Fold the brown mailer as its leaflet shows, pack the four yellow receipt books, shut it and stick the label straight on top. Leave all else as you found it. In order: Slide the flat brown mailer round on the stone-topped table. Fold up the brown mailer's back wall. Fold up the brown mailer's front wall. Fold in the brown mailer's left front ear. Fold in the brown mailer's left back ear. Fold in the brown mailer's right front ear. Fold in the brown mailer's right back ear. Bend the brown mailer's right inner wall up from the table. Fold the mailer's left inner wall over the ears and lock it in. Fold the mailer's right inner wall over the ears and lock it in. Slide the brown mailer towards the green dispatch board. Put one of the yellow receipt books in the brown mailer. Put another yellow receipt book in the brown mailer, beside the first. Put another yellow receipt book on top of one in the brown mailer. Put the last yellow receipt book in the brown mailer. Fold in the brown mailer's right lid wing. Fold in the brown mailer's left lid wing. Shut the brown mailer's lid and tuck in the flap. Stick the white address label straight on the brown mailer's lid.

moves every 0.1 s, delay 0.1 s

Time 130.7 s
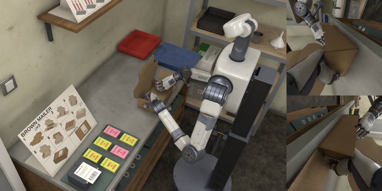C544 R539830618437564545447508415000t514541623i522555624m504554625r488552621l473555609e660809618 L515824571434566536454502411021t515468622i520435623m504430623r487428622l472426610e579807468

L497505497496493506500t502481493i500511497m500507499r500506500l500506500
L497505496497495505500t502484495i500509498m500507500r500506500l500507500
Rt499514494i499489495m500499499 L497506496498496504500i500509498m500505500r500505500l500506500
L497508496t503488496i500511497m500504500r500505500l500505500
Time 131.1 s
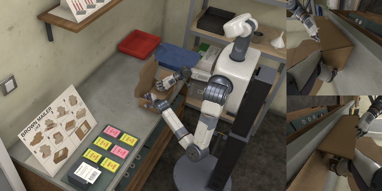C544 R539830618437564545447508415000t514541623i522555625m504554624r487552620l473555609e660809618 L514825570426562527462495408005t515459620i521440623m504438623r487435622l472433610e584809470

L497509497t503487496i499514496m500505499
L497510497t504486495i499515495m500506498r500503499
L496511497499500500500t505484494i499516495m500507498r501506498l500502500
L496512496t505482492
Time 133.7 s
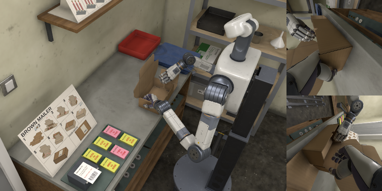C544 R546808615442576528456500410029t515525624i521569625m504569625r487569621l473571610e654804632 L514826569426561527462496407004t512459621i520441624m505440624r488440622l473441609e584808469

R472478467495500488500t500496500i500502500m500503500r500504500l500503500e434498492
R464485458496500490500t500487500i500512500m500513500r500514500l500512499e435498482
R462490453497500492500t500497500i500503500m500503500r500504500l500504500e440495478
R464493450497500494500t500486500i500514500m500514500r500514500l500513497e447488488
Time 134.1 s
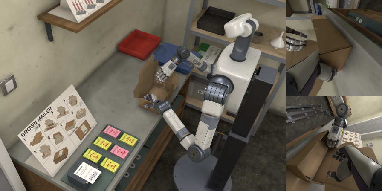C544 R539799603456588521456500410052t515514624i521580626m504580626r487580622l473583610e630803631 L514826569426561527462496407004t512459621i520441624m505440624r488440622l473441609e584808469

R466496450498500495500t500495500i500504500m500504500r500504500l500504500e453481500
R467498449498500495500t500487500i500512500m500512500r500512500l500510497e454475506
R467500448497500495500i500508499e453471504
R468504447497500496500e457473498
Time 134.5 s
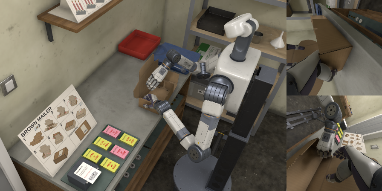C544 R524796582465592518456501410080t515499625i521594626m504594626r487594622l472595607e605794629 L514826569426561528462496407004t512459621i520441624m505440624r488440622l473441609e584808469

R468509448497500496500e462480484
R468519454
R468528462
R475533477499500500500
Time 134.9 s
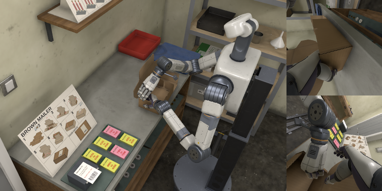C544 R512801563469594516456501410088t515495625i521598625m504598626r487598622l473598606e592788621 L514826569426561528462496407004t512459621i520441624m505440624r488440622l473442609e584808469

R483532490
R491523499
hold
hold
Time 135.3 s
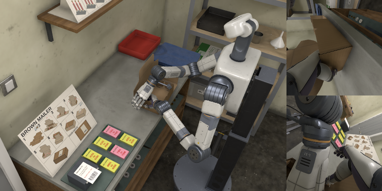C544 R506810559469594516456500410088t515495625i521598625m504598626r487598622l473598606e592790618 L514826569426561528462496407004t512459621i520441624m505440624r488440622l473442609e584808469

hold
R498502501 L498514499t506479491i501514495m500506498
R499502503 L500514500t505484493i501511496m500505498r500503499
R499502505500500499500 L501514501t505487495i500509497m500504499
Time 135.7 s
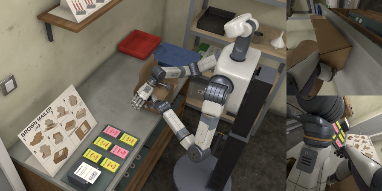C544 R506810559469594515456500410088t515495625i521598625m504598626r487598622l473598606e593790618 L514826569426561528462496407004t512460621i520441624m505440624r488440622l473442609e584808469

R499501505 L501514501498500501500t505489496i500508497m500503499r500502499
R499501503 L501514500t505490497i500506498
L501514500499500501500t505490497m500502499
L500515500t505491498i500504499m500501500r500501500
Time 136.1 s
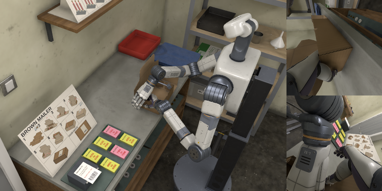C544 R507811560469594516456500410088t515495625i521598625m504598626r487598622l473598606e593790619 L515826570426561526463495407006t512462622i521442624m504441624r488441621l473442609e585809471

L500517499
L500518499t504491497
L499519499t504490497i500504499m500502500e508500498
hold
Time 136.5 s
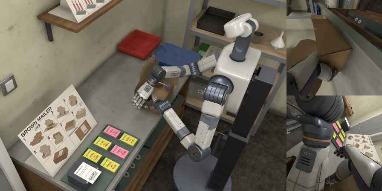C544 R507811560469594516456500410088t515495625i521598625m504598626r487598622l473598606e593790619 L515827570426563526463495407006t512463623i521443624m504441624r488441621l473442609e585809471

Lt504490497l500499500
hold
L499516499
hold
R497502502
R497504503499501500500
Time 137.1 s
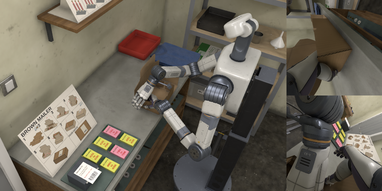C544 R507811560469594516456500410088t515495625i521598625m504598626r487598622l473598606e593790619 L515828570427564525463495407006t512463623i521443624m504442624r488441621l473441609e585809472

R497505503
R498506502
R498507502500501499500
R498508501
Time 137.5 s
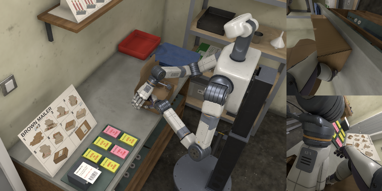C544 R507812561469594515455499411088t515495625i521598625m504598626r487598622l473598606e594791619 L515828570427564525463495407006t512463623i521443624m504442624r488441621l473441609e585809472

R498507501 L499517499
R498508500
R498509501t502501500
R497511501t503502500
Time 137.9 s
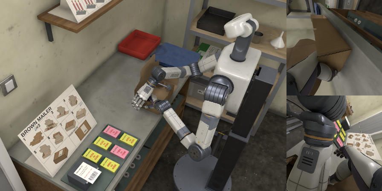C544 R507814561470594516454500411090t512493624i521598625m504598626r487598622l473598606e594791619 L515828570427564525463495407006t512463623i521443624m504442624r488441621l473441609e585809472

R497511502 L498518499
R497511502t505504501
Rt505506501 Lt504490497l499501500
Rt506507502 L498517499
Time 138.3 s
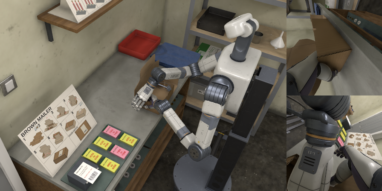C544 R507815561470594516454501411092t512491623i521598625m504598626r487598622l473598606e595791619 L515828570428564525463494407006t512463623i521443624m504442624r488441621l474439609e585809472

Rt506508502
Rt507508502
Rt507509502
hold
Rt507510502
R498505500t508511503
R498497500t508511503
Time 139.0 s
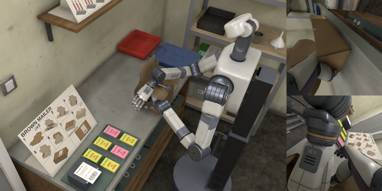C544 R507815561470594517454501411091t513492623i521598625m504598626r487598622l473598606e595791619 L515828570428565525463494407006t512464623i521443624m504442624r488442621l474438610e585809472

R499487500t508512503
R503474501 L499515500501499505500
R509466504 L499513500500499506500
R517465517500500501500t497498499 L499511500500499506500l500501500
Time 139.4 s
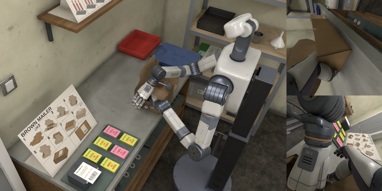C544 R508810561470594516454500411081t520502626i521598625m504598626r487598622l473598606e594790620 L515828570428565525463494407006t512463623i521443624m504442624r488441621l473440609e585810473

R524469529t495493498 L499509501500499506500
R528478542501500502500t495492498
R529488549501500502500t497495499e530498543 L499509501500499505500
R529497552501500502500e537498545
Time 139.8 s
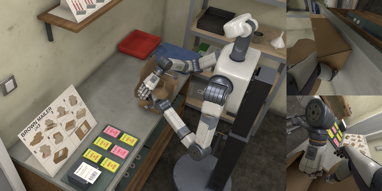C544 R518797573467593516454500411086t516497624i521598625m504598626r487598622l473598606e601789634 L515828570427564523464493407006t513463623i521443624m504441625r488441621l473441609e586810474

R529501554501500502500e541498543
R529503553e544498537
R528503553501500501500
R528503553501500501500
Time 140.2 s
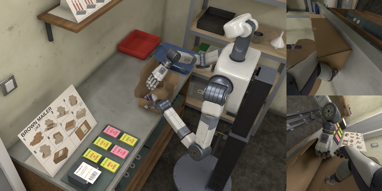C544 R530797593465592517454499411088t515496624i521598625m504598626r487598622l473598606e619788649 L515828570426564523464493407006t513463623i521442624m504441625r488441621l473441609e586810473

R529504552500501500500
R530504552497504498500
R530504551493508495500
R530504549489513491500
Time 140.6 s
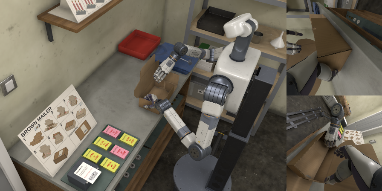C544 R543798613466592517452498412088t515496624i521598625m504598626r487598622l473598606e639783659 L515828570426564523464493407006t513463623i521442624m504441625r488441621l473441609e586810473

R528504547484518487500r500501500l500501500
R525505541482521486500e539489509
R523505537481522486500e536490505
R521505533481522487500
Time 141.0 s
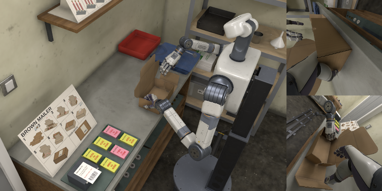C544 R554799627480598504434490425088t515495624i521598625m504598626r487599622l473598605e652778663 L515828570426564523464493407006t513463623i521442624m504441625r488441621l473441609e586810473

R520506532480522488500t500499500i500501500m500501499
R518509529480521491500
R517510528479522494500m500501500
R515512525478522497500
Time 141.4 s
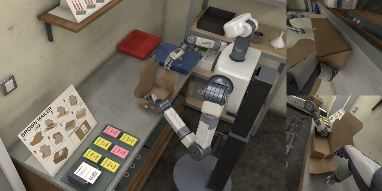C544 R564801638493598481414484452089t515495624i521599625m504598625r487599622l473598606e666774663 L515828570426564523464493407006t513463623i521442624m504441625r488441621l473441609e586810474

R514514523478522500500
R513517519478521502500
R511519516478521502500
R509523512478522500500
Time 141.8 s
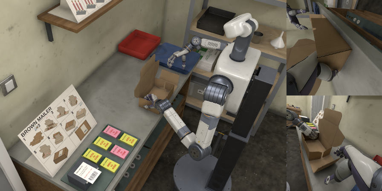C544 R570805646483588456404475486090t515494624i521599625m504599625r487599622l473598606e680774658 L515828570426564523464493407006t513463623i521442624m504441625r488441621l473441609e586810473

R506528508478522497500
R503540503478520494500
R501547499481517493500
R500537498487511494500
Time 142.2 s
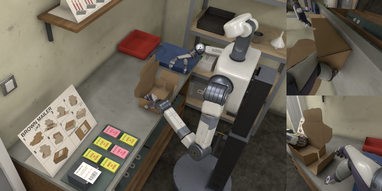C544 R572818648468571437405479525090t515494624i521599625m504599625r487599622l473598606e686784645 L515828570426564523464493407006t513463623i521442624m504441625r488441621l473441609e586810474

R499516499
hold
hold
hold
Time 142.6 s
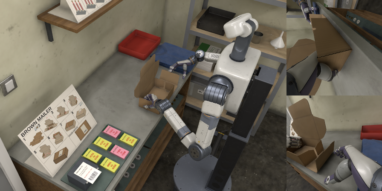C544 R572824647466567434407485532090t515494624i521599625m504599625r487599622l473598606e686785643 L515828570426564523464493407006t513463623i521442624m504441625r488441621l473441609e586810474

hold
hold
R499500501
R500500502
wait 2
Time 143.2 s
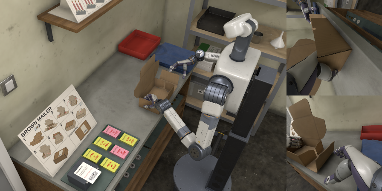C544 R573824648466567434407485532090t515494624i521599625m504599625r487599622l473598606e686785643 L515828570426564523464493407006t513463623i521442624m504441625r488441621l473441609e586810474

hold
R493506488
R488509476500500501500t500501500i500499500r500498500l499500500
R484504472502495506500t500506501i500497501m500499500
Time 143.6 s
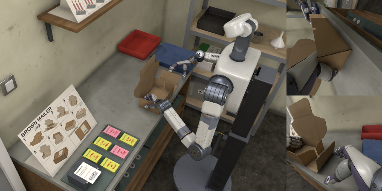C544 R571825645466567434407485532090t515494624i521599625m504599625r487599622l473598606e686785643 L515828570426564523464493407006t513463623i521442624m504441625r488441621l473441609e586810474

R484494478505490511500t500504500i500496500m500496500r500497500l500499501
R486488484508485515500t500504501i500498501m500499500
R487487488509482518500t500507501i500496501m500498500r500497500l500499501
R487488490509480519500t500512501i500493501m500497500
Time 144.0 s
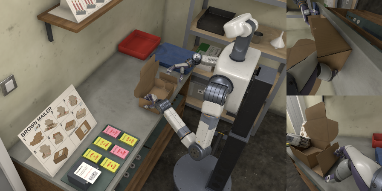C544 R565822636466567434407465513080t516501625i521595626m504597625r487595622l473596607e679793639 L515828570426564523464493407006t513463623i521442624m504441625r488441621l473441609e586810474

R485490490509480519500t500507500i500495500m500498500r500497500l500498501
R484492489509480520500t500506500i500497500m500498500
R484494489509480520500t500501500m500498500r500498500
R485496489510481521500t500505500i500497500m500496500
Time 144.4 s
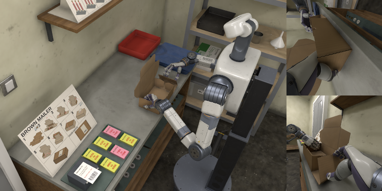C544 R559818632466567434420442483067t516510626i520589627m504594625r487592622l473594608e667798638 L515828570426564523464493407006t513463623i521442624m504441625r488441621l473441609e586810474

R485498491511482521500t500501499i500498499m500498500r500499500l500499500
R485499491511483521500t500504499i500496499m500497500
R485499492511484521500t500503499m500497499r500499500l500499501
R484500490512486522500t499493499i501503500m500499500l500498501
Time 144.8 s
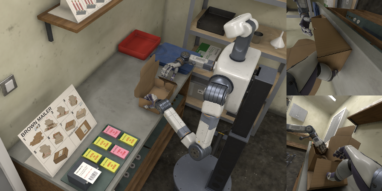C544 R554817628462567436446428456061t516512625i520585626m504590625r487591622l473593608e655800638 L515828570426564523464493407006t513463623i521442624m504441625r488441621l473441609e586810474

R484500489513487523500t498492499i501502500m500497500r500496500l500497501
R483499487515489522500r500497500
R482498486515491521500t499501500i500497500m500496500r500495500l499497500
R482497485515493520500t500507501i500499500m500499500
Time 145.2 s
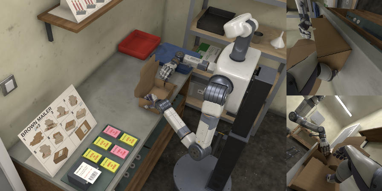C544 R547816624452567443476428435068t515504624i521587626m504587625r487587622l473586610e646802637 L515828570426564523464493407006t513463623i521442624m504441625r488441621l473441609e586810474

R484497486514495517500t500513500i500497500m500499500l499501499
R490498491510497511500t500516500i500494500m500498500
R495500497t500512499m500497500
Rt500492500i500501500m500499500
